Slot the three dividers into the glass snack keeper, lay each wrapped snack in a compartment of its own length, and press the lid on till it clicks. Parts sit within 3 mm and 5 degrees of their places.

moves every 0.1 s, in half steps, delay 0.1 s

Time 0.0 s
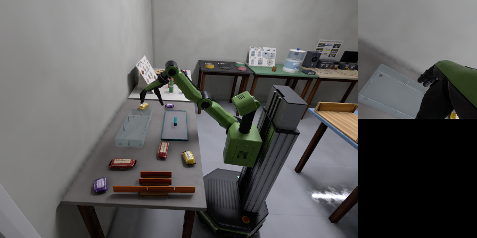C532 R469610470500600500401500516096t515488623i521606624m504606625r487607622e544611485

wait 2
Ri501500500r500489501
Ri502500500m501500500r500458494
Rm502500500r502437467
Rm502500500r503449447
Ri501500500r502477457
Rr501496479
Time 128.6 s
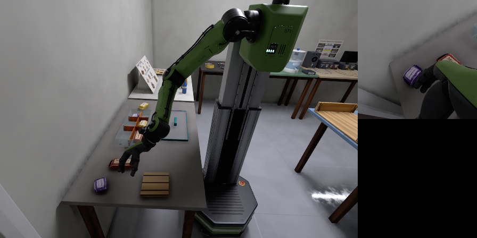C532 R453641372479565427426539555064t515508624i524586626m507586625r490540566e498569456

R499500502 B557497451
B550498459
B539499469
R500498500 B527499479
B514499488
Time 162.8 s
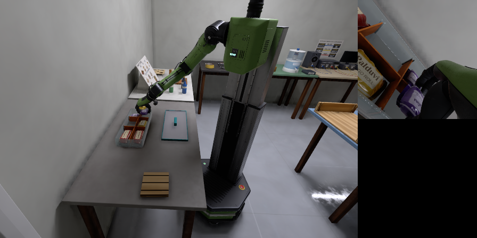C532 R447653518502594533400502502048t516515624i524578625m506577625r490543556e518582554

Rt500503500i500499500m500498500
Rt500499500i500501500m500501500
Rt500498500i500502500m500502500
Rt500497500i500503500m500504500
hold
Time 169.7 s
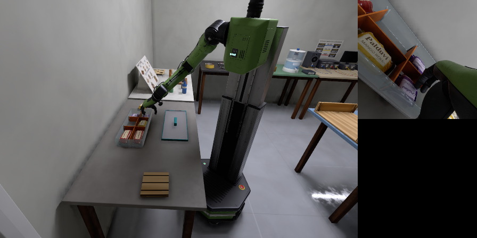C532 R456657522506595531400505505065t516506624i523587625m506587626r490540566e522581559

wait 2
R502490501502500501500
R505480498504500501500
R520484490498498499500
R534496487492498499500
R527510491490500498500
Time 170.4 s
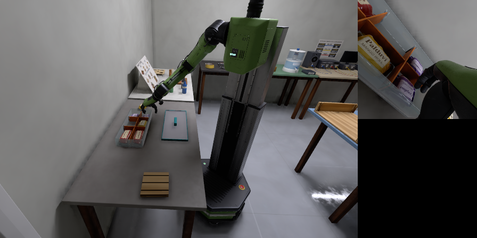C532 R458654521506595531400504505065t516506624i523587625m506587626r490540566e522580560

R510516497494500500500
R493514502
R484506503502500501500
R487502502
hold
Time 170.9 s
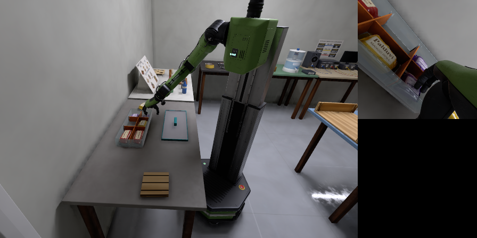C532 R459657520506596527400505504065t516506624i523586625m506587626r490540566e524580561

Ri501501500
Ri501502500
hold
R503500499
R505496498
R505480498501500503500
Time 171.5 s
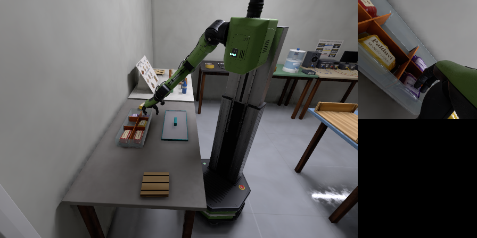C532 R459657520505596528400504504066t516506624i524587625m506587626r490540566e524580560

R503464499503500503500
R503472499503500503500i500499500
hold
hold
R500500500
R496502501
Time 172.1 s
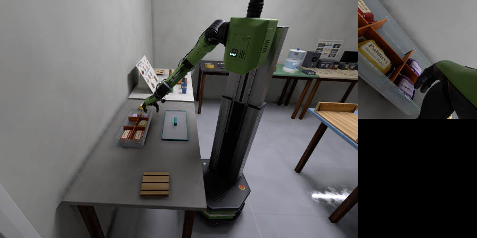C532 R460651520504596529400502504065t516506624i524587625m506587626r490540566e522577563

R475512504507502498500
R457522508510502495500
R466526507
R488524504499500497500
R505512504
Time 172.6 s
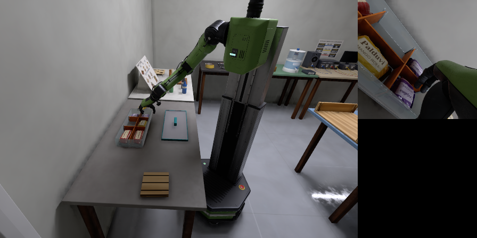C532 R453656521506594533400505506065t516506624i524587625m506587626r490540566e521581557

R511502504497500501500
R514498503497500501500
R513500500
R508500501
R504500501500500500500
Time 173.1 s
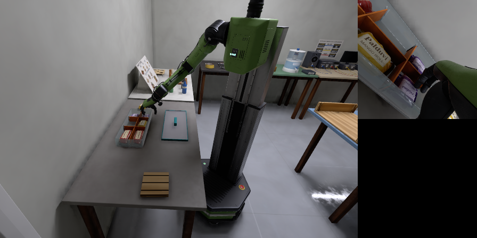C532 R456657522506595531400505506066t516506624i524587625m506587626r490540566e522581558

Ri499500500
hold
hold
R501490498502500501500
R504480495
R523484489497498501500
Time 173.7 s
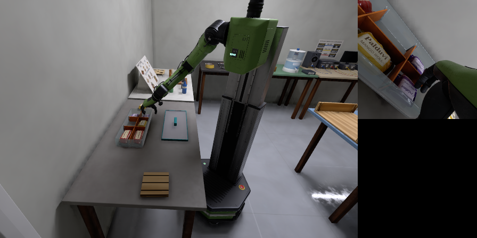C532 R456656522506595531400505506066t516506624i523587625m506587626r490540566e522581559

R541496485490498498500
R533510491490498498500
R513518498492500499500
R493516502498500499500
R484506503502500501500
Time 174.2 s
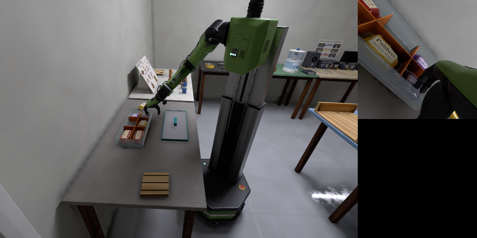C532 R462657520506596526400505504066t516506624i523587625m506587626r490540566e525579562

R487502502i501501500
hold
hold
hold
R503500499i501501501
R505496498
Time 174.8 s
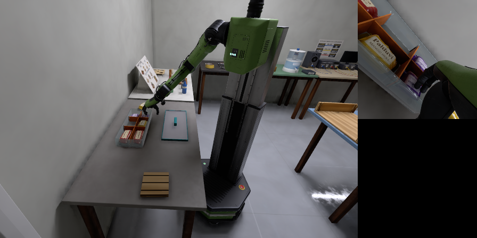C532 R460657520505596527400504504065t516506624i523586625m506587626r490540566e524580561

R505480498502500501500
R503464499503500503500
R501472498
R500490500i499500499
R500500500500500500500
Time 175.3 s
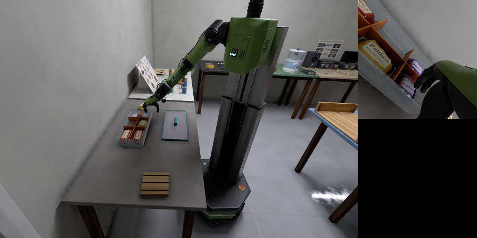C532 R460651520504596528400502504066t516506624i524587626m506587626r490540566e523577563

R500500500
R497502501
R475512510509502499500
R453522519514502497500
R461528514508502496500
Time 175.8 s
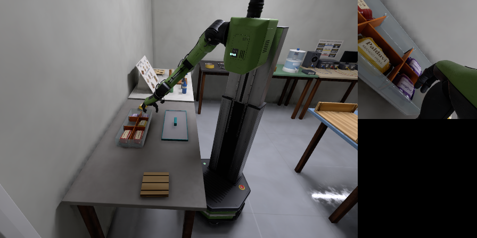C532 R457653522505595532400503505066t516506624i523587625m506587626r490540566e522578562

R485524507
R505514504496500499500
R512502502
R510500502
hold
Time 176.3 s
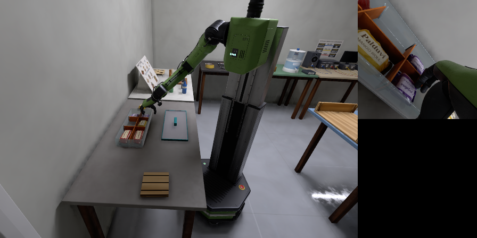C532 R455657523506594532400504506066t516506624i523587625m506587626r490540566e522581558

hold
hold
R501488498502500501500
R503478497504500501500i501499501
R518482485497500501500
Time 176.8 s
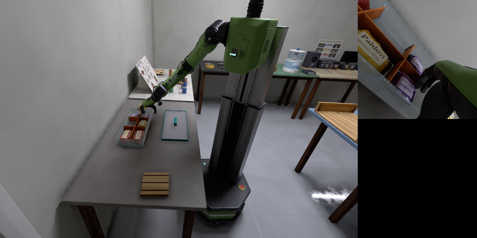C532 R455656523506594533400504506066t516506624i523587625m506587626r490540566e522580559

R530496475492498499500
R524508481490498498500
R509516493
R499514502
R496506505
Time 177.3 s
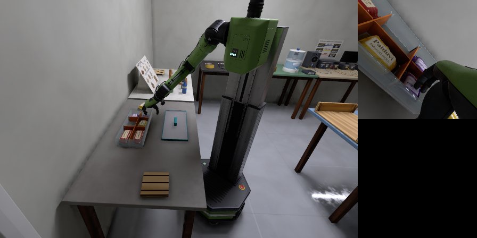C532 R459656520506596528400505504065t516506624i524586626m506587626r490540566e524580560

Ri500501499
hold
Ri500502499
R500502500
Ri500501500
R501500496
R501496496i500501501
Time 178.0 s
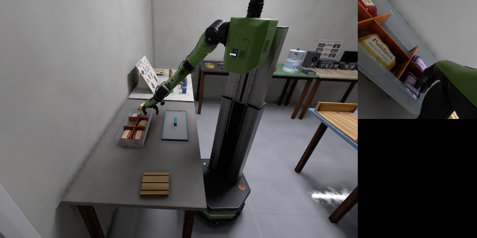C532 R459657520506596528400505504065t516506624i524587625m506587626r490540566e524580560

R501480496501500503500
R503464499502500505500
R503470497i500499500
hold
hold
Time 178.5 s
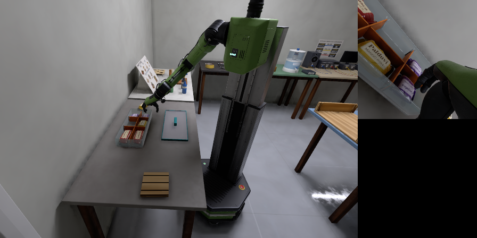C532 R459651520504596529400502504066t516506624i524588626m506587626r490540566e522577562

hold
hold
R499488502494504504500
R499476504486508510500
R494476506473512516500
R486484510462518516500
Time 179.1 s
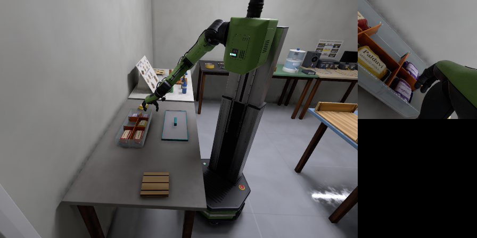C532 R459648520500597522400498508065t516506624i524587626m506587626r490540566e521574565

R474490514457520514500
R462492516454522511500
R453492517450522508500
R446492519448524503500
R441492523444524497500
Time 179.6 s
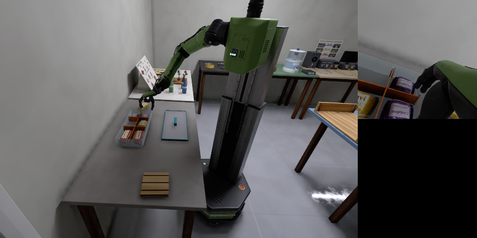C532 R449646522490598482404495529065t516506624i524587626m506587626r490540566e513557572

R435492528443524492500
R439492533445520489500
R448492539445518487500
R463496550450512484500
R480500561458506487500
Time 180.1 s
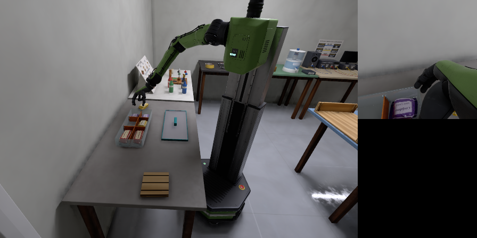C532 R435644529491581443411519542065t516506624i524587626m506587626r490540566e505547572

R504510578467498492500
R524520592478492501500
R532528605498486510500
R530530611519480518500
R516528604539478522500
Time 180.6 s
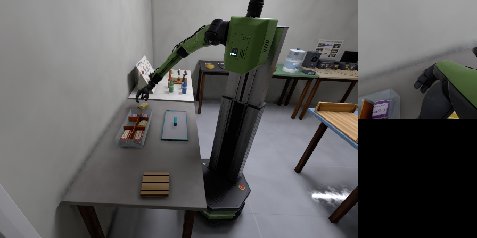C532 R438647553496567426410529532065t516506624i524587626m506587626r490540566e512556572

R502524588547480523500
R499524551538488518500
R502528518524496509500
R502518501
R501508498504502501500
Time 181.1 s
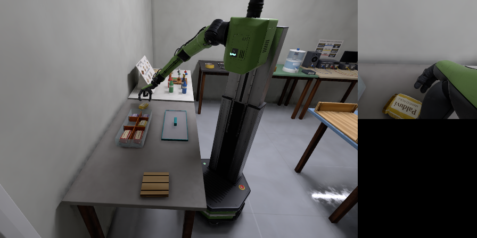C532 R439655569493586449404507526065t515506624i524587626m506587626r490540566e515561571

R498500499
hold
R500502500
R500518500501504503500
R499534502502508507500
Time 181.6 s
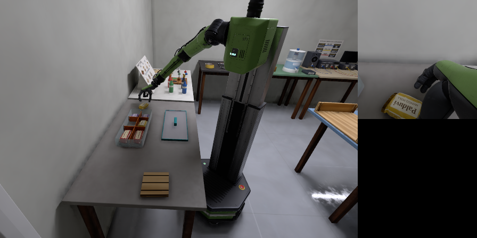C532 R439655569492586450404506527065t516506624i524587626m506587626r490540566e515562570

R500544500503510510500
R503540499504510508500
R503526497503508503500
hold
hold
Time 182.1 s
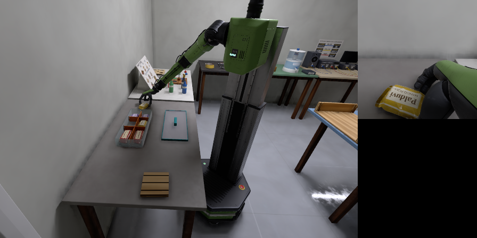C532 R439664569484586452406501534065t515506624i524587626m506587626r490540566e517572564

hold
Rt499509500i500492500m500492500
Rt500513500i500489500m500488500
Rt500512500i500489500m500488500
Rt500511500i500488500m500487500
Rt500502500i500499500m500498499
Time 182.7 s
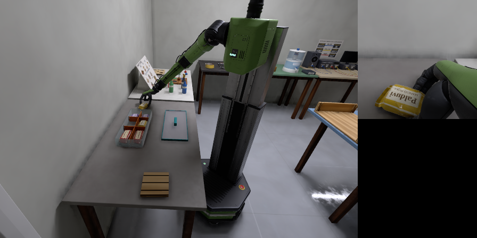C532 R439664569484587453406501534049t515514624i524578626m506578626r490540566e517572564

Rt501509499i499498499m500497498r500500498
Rt501517497i499497498m500495497r500500497
Rt501517498i499494499m500493498
Rt501517497i499491499m500490498r500500497
Rr500500497
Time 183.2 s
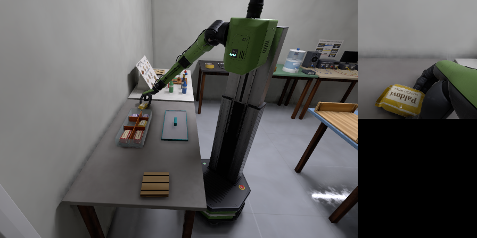C532 R439664569484586453406501534047t515516624i524578625m507578626r490540564e517572564

hold
Rr500500497
hold
R500488500499500497500
R497466501496500492500t500517498r500501498
R484450496506500489500
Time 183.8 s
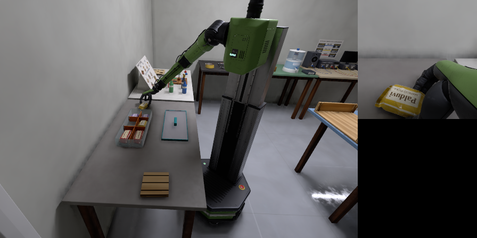C532 R439664569484586452406501534047t515515624i524577625m507577626r490540559e517571565

R464446483522498493500
R440446459533498503500t501517497r500501499
R418444439536502513500
R415440416536504519500
R428440400535504521500r500501499
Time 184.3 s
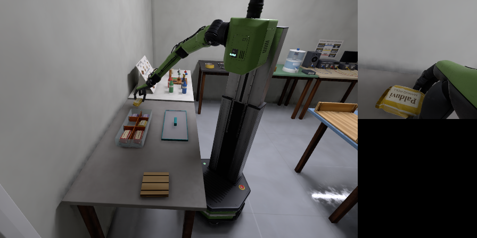C532 R427651563485594470406496534047t515515624i524577625m507577626r490542557e509555571

R455446384534500519500
R484456373532494512500
R508466367528490504500
R527474367527488497500
R539482369522486491500
